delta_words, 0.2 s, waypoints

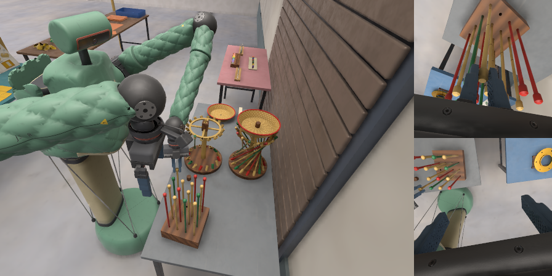R -109 422 348, 0 100 0, -8 0 -100, 110. L -97 774 657, 4 94 -33, 99 0 13, 15. Base. Camera 1868, 4 66 75, 100 -5 0

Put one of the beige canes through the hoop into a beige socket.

R away 1 tipaway 0 L right 1 up 44 tipaway 0 close 7 B500500500
